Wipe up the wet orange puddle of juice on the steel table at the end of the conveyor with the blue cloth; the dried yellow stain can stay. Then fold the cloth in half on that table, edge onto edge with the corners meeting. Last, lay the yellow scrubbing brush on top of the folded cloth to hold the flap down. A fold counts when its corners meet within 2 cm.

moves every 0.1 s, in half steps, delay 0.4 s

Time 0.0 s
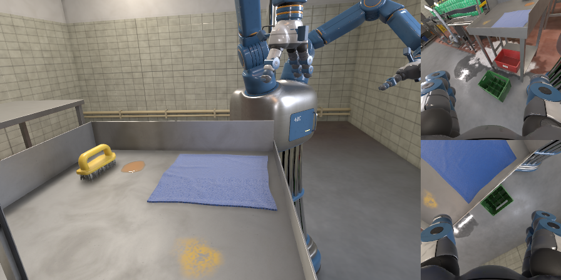C519 R548511410500600500580500560115t500428616i515570617m485570617e531433482 L676530479430546445453528584115t500572616i515429617m485429617e684455559

hold
R500504500 L500504500
R500516500e500518500 L500516500e500518500
R498534501e500536500 L500532500e498534501
R499546503e500544500 L498544501e500544500
R501550502e499544498 L498552501e504548498
R500548500e501542497 L501550502e504546498
R500540500e500540500 L501538502e500540500
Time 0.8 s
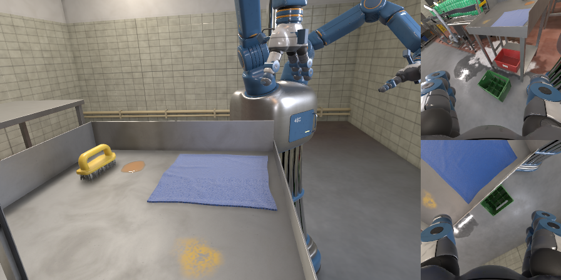C519 R548513410500600500580500560115t500428616i515570617m485570617e531435482 L676532479430546445453528584115t500572616i515429617m485429617e684457559

R500536500e500540500 L500536500e500538500
R498536501e500540500 L498538501e500540500
R498534501e501538502 L500536500e498538501
R500526500e500536504 L500526500e495532503
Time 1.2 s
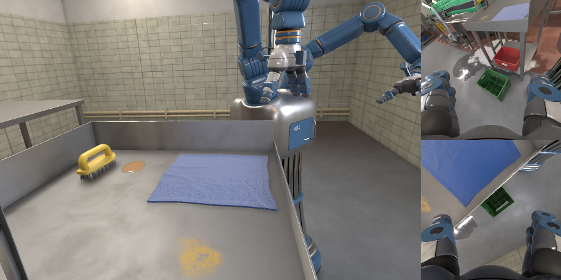C519 R548524410500600500580500560115t500428616i515570617m485570617e531444481 L676543479430545445453528584115t500572616i515429617m485429617e684467559

hold
hold
hold
hold
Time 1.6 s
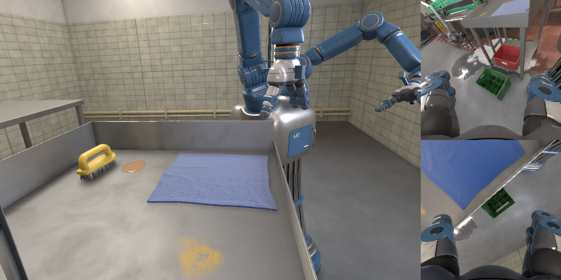C519 R548533410500600500580500560115t500428616i515570617m485570617e531453481 L676551479430545445453528584115t500572616i515429617m485429617e684476559

hold
R493506503502496504500 L486498493502500499500t500498500i500503500m500503500
R481512507503490505500 L469494486504502498500t500492500i500509500m500509500
R469520508504482509500 L446492475505502497500t500488500i500512500m500512500
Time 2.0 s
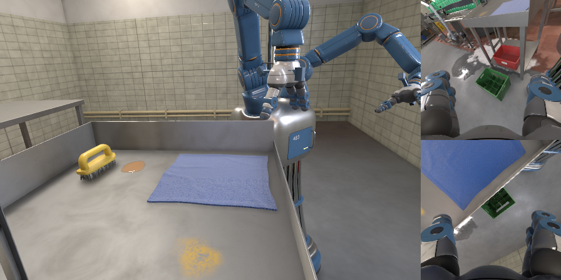C519 R548534410500600500580500560115t500428616i515570617m485570617e531456482 L676552479430545445453528584115t500572616i515429617m485429617e684478559

R460526508506476513500 L430490464507504497500t500489500i500511500m500511500
R456528510508472516500 L419486459509504496500t500489499i500511499m500511499
R455530512506470517500 L416486458510504493500t500489500i500511500m500511500
R453530513506470517500 L416486458510504493500t500489500i500511500m500511500
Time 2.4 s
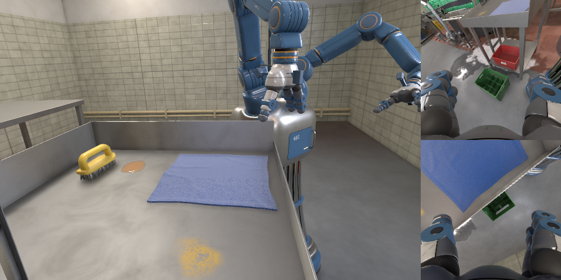C519 R546536411497600501576502564115t500428616i515570617m485570617e531456481 L672552476430547446454527584110t500567616i515435618m485435618e683477558

R451530512508472516500 L414486459509504496500t500489500i500512500m500512500
R452532511509472518500 L413486457509504496500i500507500m500507500
R455532512509470518500 L415486456511504495500
R453530513508470516500 L416486458511504495500t500499500
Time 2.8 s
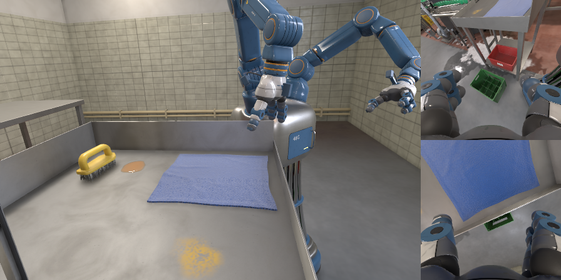C519 R536542413484599504560506580115t500428616i515570617m485570617e530457480 L654549467430553452457523588083t500554616i515448618m485448618e676472552

R451530514506470517500 L414486459508504494500t500499500i500501500m500501500
R453530513506472517500 L413486457508504494500t500491499i500508499m500508499
R454530511508472516500 L415486456509504496500t500498500i500502500m500502500
R454530511508470516500 L417488455509502496500t500495499i500505499m500505499
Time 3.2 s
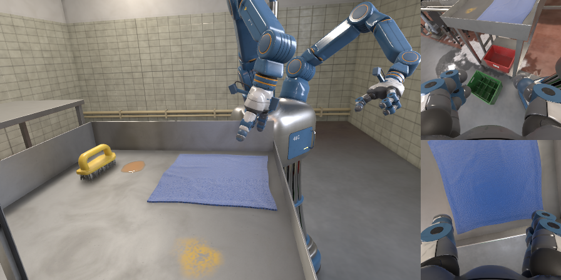C519 R526550416470595505540507592115t500428616i515570617m485570617e530458479 L635546457431559459461517591067t500546616i515456618m485456618e668469543

R453530513506470517500 L416488458509502496500t500501500i500499500m500499500
R451530514506472517500 L414492459509504496500i500499500m500499500
R453530513508472516500 L414498459510504493500i500499500m500499500
R453532513509470518500 L413504457510504493500e424520452
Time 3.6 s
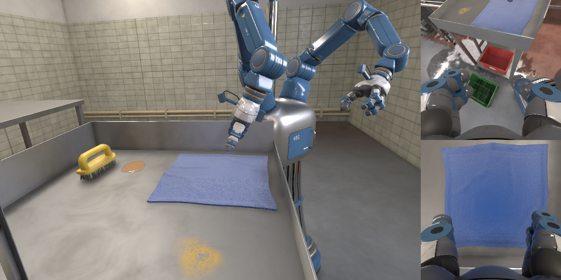C519 R515556418457590502517506598115t500428616i515570617m485570617e529459478 L616543448432565466465512593059t500541616i515460617m485460617e657467533

R455532512506470517500 L415508456509504496500e426528451
R455528512505472515500 L419512461507504497500
R459524511507476514500 L430516464507502497500
R471518509505482511500 L448514474505502497500
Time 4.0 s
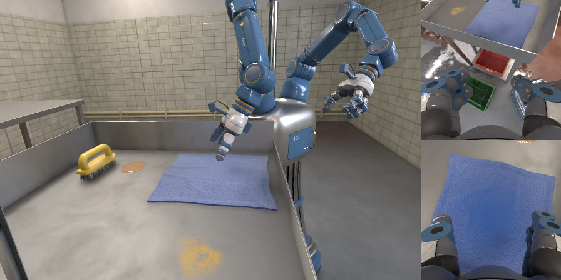C519 R505563421446584496494501600115t500428616i515570617m485570617e528461476 L597542438434570473468506594060t500542616i515459617m485459617e643469523

R483512506503488507500 L465510483504502498500
R493506503 L486504493
L497500499
hold
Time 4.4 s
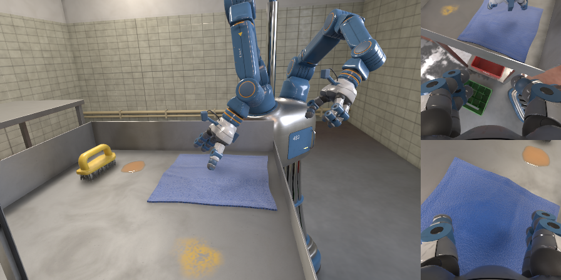C519 R495570424438578489474494596115t500428616i515570617m485570617e527463474 L580546429436574479470501595060t500542616i515459617m485459617e628477513

hold
R500508500
R502518499
R502526499
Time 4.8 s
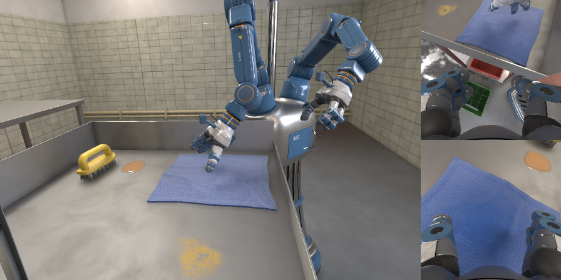C519 R494571424437577487471492595115t500428616i515570617m485570617e527464473 L577546428436574481471500596060t500542616i515459617m485459617e624480510

R502528499
R502526499
R502526499
R502524499
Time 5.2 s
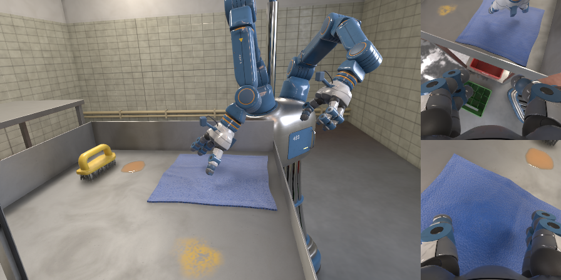C519 R494574424437577487471492595115t500428616i515570617m485570617e527465472 L577546428436574480471500596060t500542616i515459617m485459617e624480511

R502522499
hold
R501506502500498500500
hold
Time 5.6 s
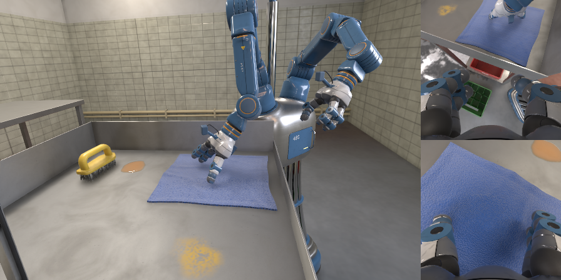C519 R494580424437577487471492595115t500428616i515570617m485570617e528469468 L577546428436574480471500596060t500542616i515459617m485459617e624480511

hold
R487506506
R471508514
R453508522t500502501m498499501
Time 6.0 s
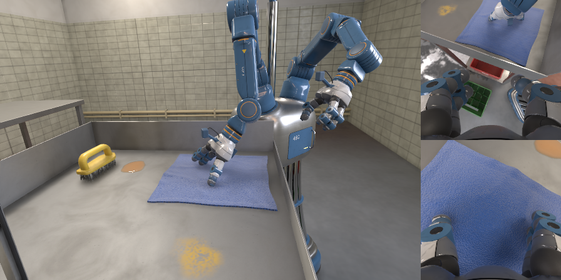C519 R495582424437576486471493595115t500427615i515570617m486571617e528471466 L577546428436574480471500596060t500542616i515459617m485459617e624480511

R440508528
R435508531t500503502m497498501
R435506531t500504502m497497501
R434506529
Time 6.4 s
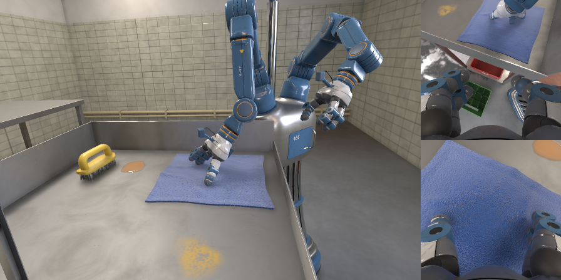C519 R491582425437576486470493595115t500426615i515570617m486571617e527471467 L577546428436574480471500596060t500542616i515459617m485459617e624480511

R433508527t500504502m496497501
R431508524t500504502
R430508520
R428508516e468514506
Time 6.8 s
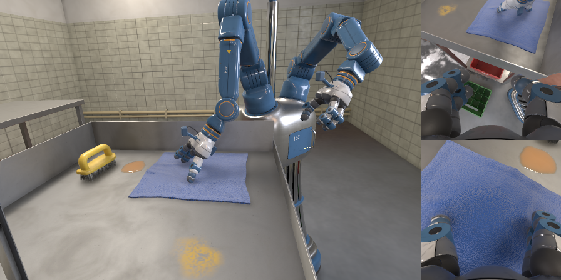C519 R477582431437576486470493595115t500427615i515570617m486571617e522470469 L577546428436574480471500596060t500542616i515459617m485459617e624480511

R430508515
R432508515m497497501
R433508514
R445508510m497497501
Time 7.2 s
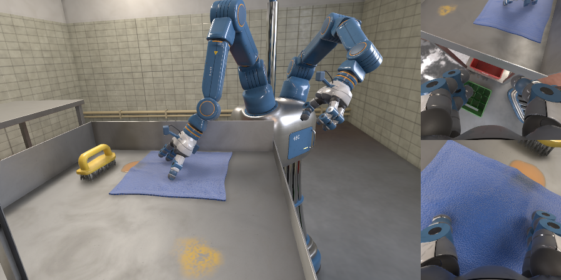C519 R463582436437576486470493595115t500428615i515570617m485571617e517471471 L577546428436574480471500596060t500542616i515459617m485459617e624480511

R460508508
R478508506
hold
hold
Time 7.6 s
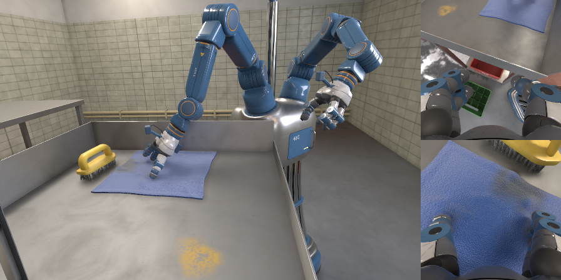C519 R450581438437576486470493595115t500428616i515570617m485571617e511473473 L577546428436574480471500596060t500542616i515459617m485459617e624480511

hold
R511510490502494499500
R526510481502488499500
R545510470502480499500m497497502
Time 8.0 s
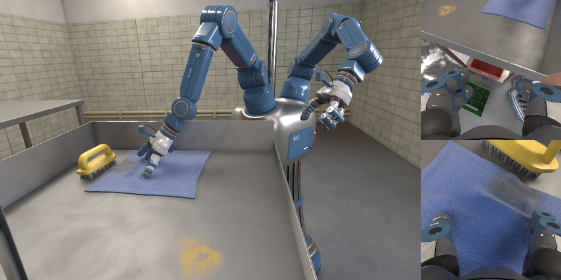C519 R445581439437576486470493595115t500428616i515570617m485570617e509474473 L577546428436574480471500596060t500542616i515459617m485459617e624480511

R555510463502476499500
R561510460502476499500
R561510460503474501500t500501500m498496502
R562510458503474501500
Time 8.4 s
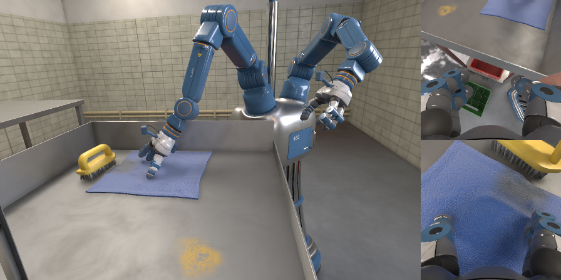C519 R448581437438576482465493593115t500429616i515570617m485571617e510473473 L577546428436574480471500596060t500542616i515459617m485459617e624480511

R562510458502474499500
R560510458502472499500t500500499
R560510458502472499500
R559508457502472499500t500501500m497496501
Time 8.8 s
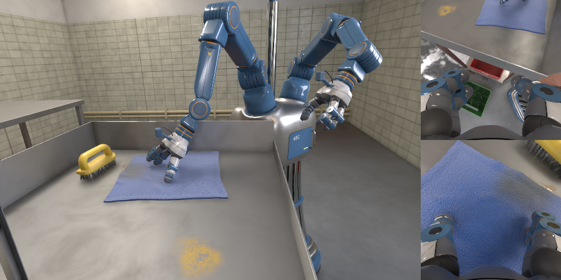C519 R461581428442576471448493585115t500430616i515570617m484571617e512472473 L577546428436574480471500596060t500542616i515459617m485459617e624480511

R556508458502474499500t500503501
R545508468502480499500t500505503m497495502
R534508477502486499500t500506503
R519510489502492499500t500507503
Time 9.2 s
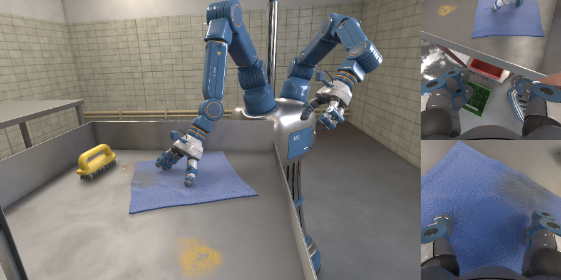C519 R473582419449576460433493574115t500430615i515570617m485571617e514471472 L577546428436574480471500596060t500542616i515459617m485459617e624480511

R507510497503496501500t500506502
hold
Rm498497501
hold
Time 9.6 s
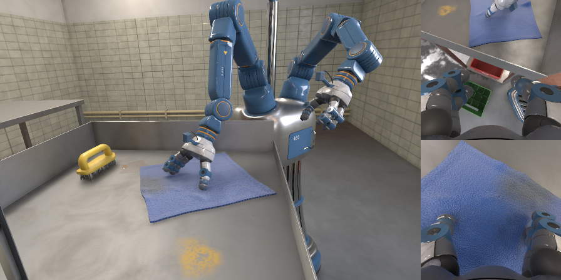C519 R482581413454576454424493564114t500433617i515570617m485570618e516471471 L577546428436574480471500596060t500542616i515459617m485459617e624480511

R497512504
R486512507503502501500
R469512510503504501500
R451510514503506501500m498498500
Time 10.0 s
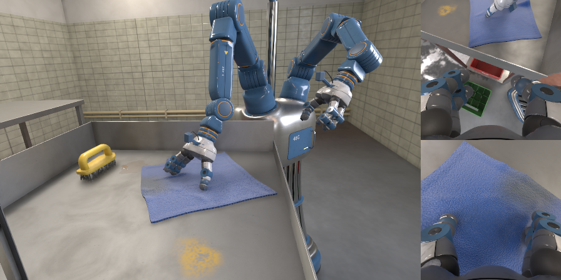C519 R482581412455576453423493564112t500436618i515570617m484570618e516471471 L577546428436574480471500596060t500542616i515459617m485459617e624480511

R441512519503508501500m498499500
R435512522503508501500
R433510523504510500500
R432510521504510500500m498500500
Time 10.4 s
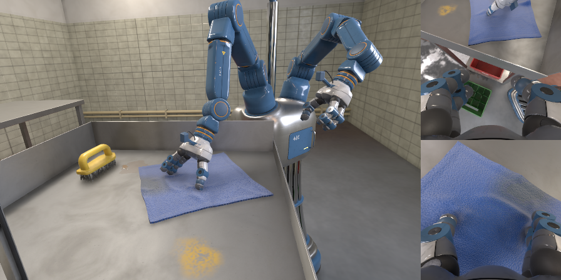C519 R478581414454576454424494565112t500436618i515570617m485569618e515471472 L577546428436574480471500596060t500542616i515459617m485459617e624480511

R436512519503508501500
R449512518503508501500m498501500
R465510514503506501500
R479510508
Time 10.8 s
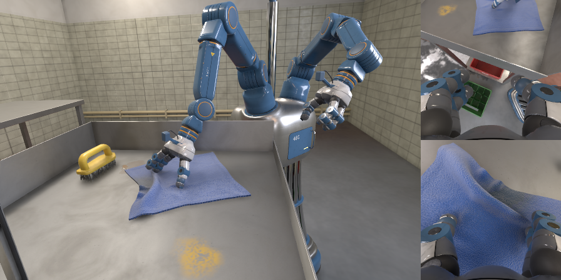C519 R464581418451576458429494570112t500436618i515570617m485569618e511472473 L577546428436574480471500596060t500542616i515459617m485459617e624480511

hold
hold
hold
hold
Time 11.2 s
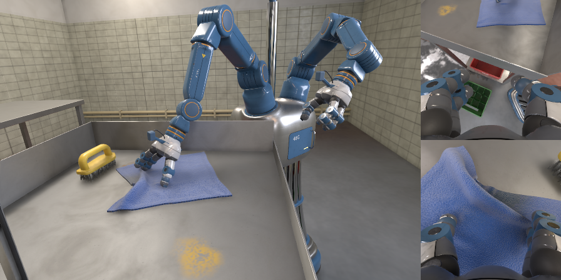C519 R455581421449576460432494573112t500436618i515570617m484571617e507474475 L577546428436574480471500596060t500542616i515459617m485459617e624480511

R499510512503504501500m499498501
R498510523503510501500
R497510535503514501500
R497510541504516500500
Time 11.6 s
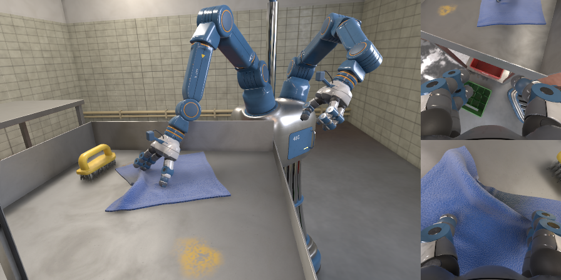C519 R454581420449576460432494573113t500436618i515570617m484571617e507474475 L577546428436574480471500596060t500542616i515459617m485459617e624480511

R499510536504514500500m498499501
R499510525503510501500e498500501
R499510516
hold
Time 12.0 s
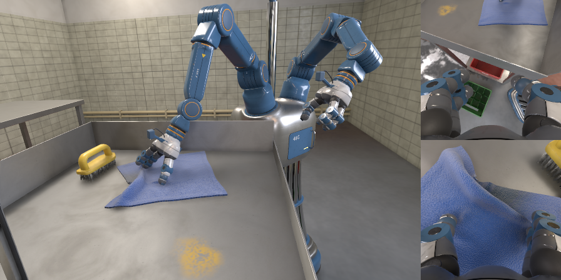C519 R454581426446576464439494579112t500436618i515570617m485570617e507473475 L577546428436574480471500596060t500542616i515459617m485459617e624480511

hold
R499510503
R501510502
R515510495504498500500
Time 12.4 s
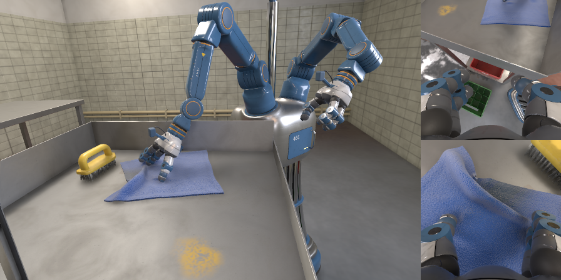C519 R454581430444576467443494582112t500436618i515570617m485571618e507472476 L577546428436574480471500596060t500542616i515459617m485459617e624480511

R534510488504496500500
R556512478503492501500m498498500
R568512470503490501500t500502501
R570512465504486500500
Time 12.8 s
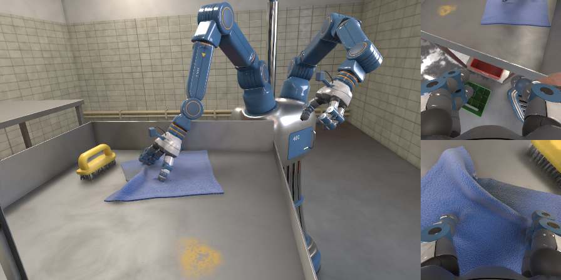C519 R454581430444576467443494582112t500436618i515570617m485571618e507472476 L577546428436574480471500596060t500542616i515459617m485459617e624480511

R569512463504480500500m498498500
R567512459504476500500
R564512459504476500500
R554512465504478500500
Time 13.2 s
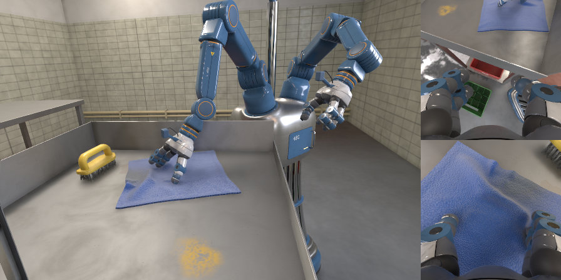C519 R466581424446576464439494579110t500438619i515570617m485570617e511471474 L577546428436574480471500596060t500542616i515459617m485459617e624480511

R539512475504484500500t500499500
R522512485m499499501
R509512496503496501500
hold
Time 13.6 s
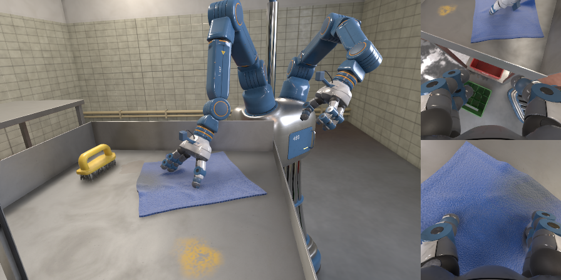C519 R480581415452576455427494568109t500439619i515570617m484570617e515471472 L577546428436574480471500596060t500542616i515459617m485459617e624480511

hold
R501498502t500498500i500497500m500495501 L484508499499500498500t500503500i500497500m500497500
R500484500t500502498i500492500m500490501 L463516497t500504500i500496500m500496500
R492464497t500505497i500488500m500488500 L441524497497502499500
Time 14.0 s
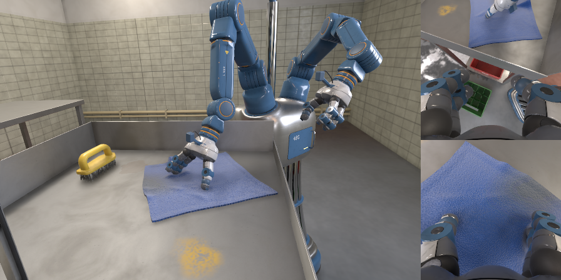C519 R483581413455576453423494564111t500437619i515570617m484571617e516471471 L577546428436574480471500596060t500542616i515459617m485459617e624480511

R484450499503502501500i500489500m500489500 L426530497494502501500
R473460499503514501500t500505497i500490499m500490499 L414536501493502499500
R466478498503524501500t500508498i500490499m500490499e521498492 L411540498495500498500
R460492495504528500500t500510500i500489500m500489500e516508483 L407542495495500498500
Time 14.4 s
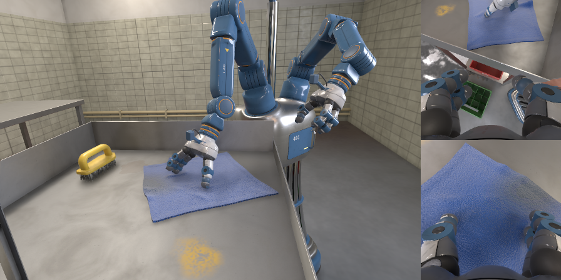C519 R483580413455576454423494564108t500436619i515567618m484567618e517469472 L573548428436575480471500596063t500544616i515458617m485458617e622481510

R454496495504528500500t500502500i500499500m500499500e512516479 L408540497493502499500
R452498496504528500500t500509500i500493500m500493500 L409538499493502499500
R454498495502528499500t500502500i500498500m500498500 L409538499494502501500
R457500498502526499500t500504500i500495500m500495500 L412536497496502500500
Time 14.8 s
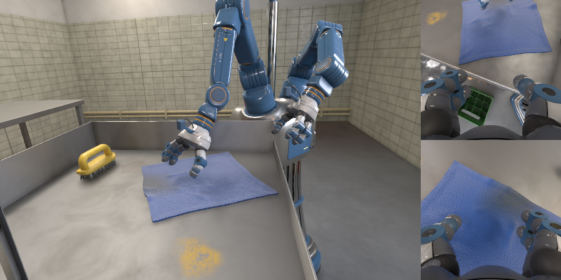C519 R477572412450577461432492572085t500445616i515553617m484552617e521466474 L553557427437574478472505596067t500546616i515456617m485456617e612486507

R463500497504522498500t500505500i500495500m500495500 L421534497495500498500
R475500499502516499500t500513498i500489499m500489499 L442526499
R485498501500510500500t500502500i500498500m500498500 L462516500496500500500
R494500501t500498500i500501500m500501500 L482508500
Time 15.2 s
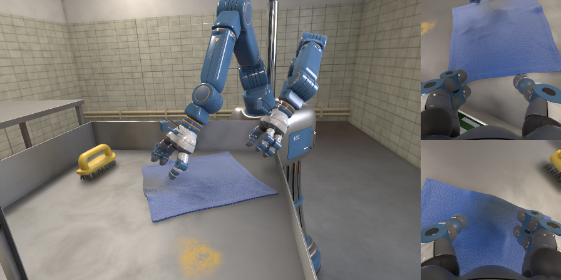C519 R467571411443578474448490585073t500451616i515548617m484547617e522470470 L532566426437573476474509596067t500546616i515456617m485456617e599496505

R498500501500502500500
hold
hold
hold
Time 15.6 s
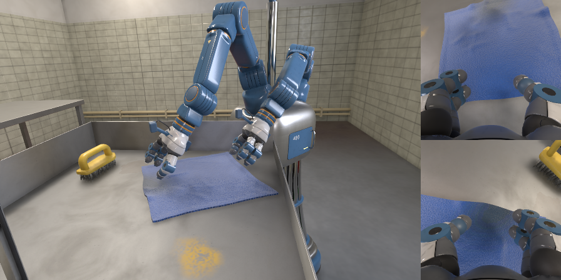C519 R462571411441579482457489590061t500458616i515541617m484541617e519473468 L521571426437573474474513596067t500546616i515456617m485456617e589506506

hold
R497508499500500504500 L500508500
R494518496499498507500 L498518501500502500500
R493526494497496508500 L497526499
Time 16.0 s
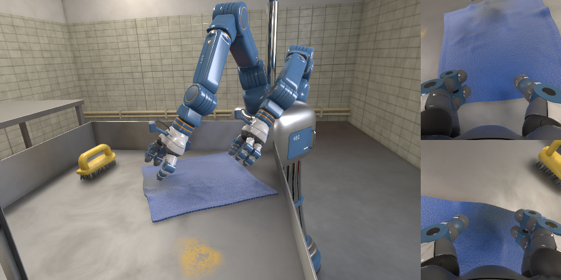C519 R462571411441579482458489590067t500454616i515544617m484544617e519473468 L521571426437573473474513596067t500546616i515456617m485456617e588506506

R494528496496496511500 L496530497
R492528497496496511500 L496528497500502500500
R494528496496496511500 L497528499
R492524497496498511500 L497524499500502500500
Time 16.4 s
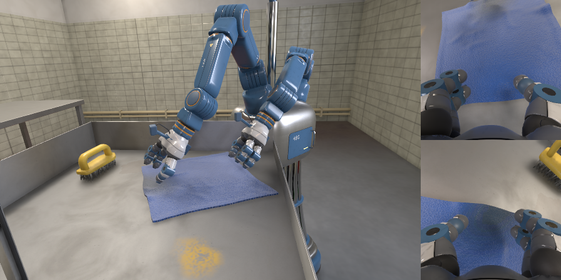C519 R461574410439577481457488590067t500454616i515544617m484544617e520475466 L521574426437573474475513596067t500546616i515456617m485456617e588508506

R495520498497498508500 L497520499
R497512499 L498512501
Rm500501500
Rm500501500
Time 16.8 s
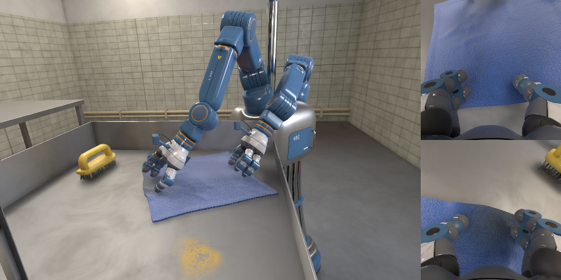C519 R459580409433571477456487589067t500454616i515544617m484544617e524481461 L520580425437573475476512596067t500546616i515456617m485456617e587515505

hold
Rt500503500i500497500m500497500 Lt500497500i500503500m500503500
Rt500505500i500495500m500495500 L499510498499502498500t500495500i500505500m500505500
R498510501504498500500
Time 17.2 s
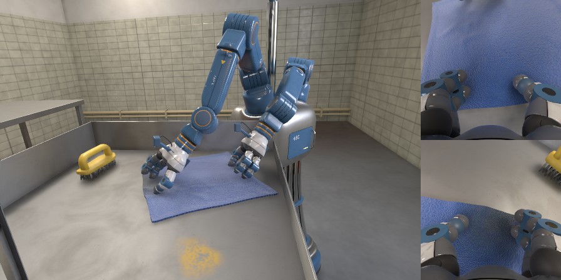C519 R459581409432568475456488589067t500455616i515544617m485544617e526483459 L520581425436573475476512596067t500545616i515456617m485456617e587518505

R499510503505498502500t500505500i500495500m499495500 L500508500496502497500t500495500i500505500m500505500
R499510503505498502500t500505500i500495500m499495500 L498508501t500495500i500505500m499505500
R500510500506496499500t500505500i500495500m499495500 L497508499496504497500i500505500m499505500
R498510501506496499500t500505500i500495500m499495500 L497508499496504497500t500496500i500505500m499505500
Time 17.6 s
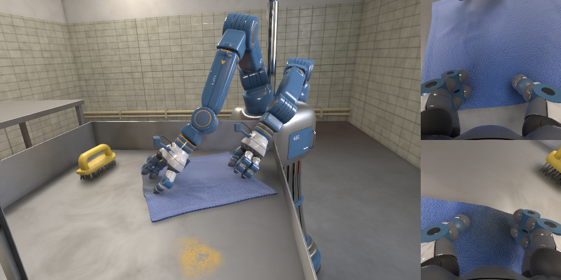C519 R459581409432568475455488589063t500457616i515542617m486543617e526483459 L520581425436573476477512597062t500543615i515458617m485458617e587519505

R499510503507498501500t500504501i500495500m499495500 L500508500496504497500t500496500i500505500m500505500
R499510503507498501500t500504501i500495500m499495500 L500510500496504497500t500496501i500505500m500505500
R500510500507496501500t500504501i500495500m499495500 L500510500496504497500t500496501i500505500m500505500
R501510502507496501500t500504500i500495500m500495500 L498510501496504497500t500496501i500505500m500505500
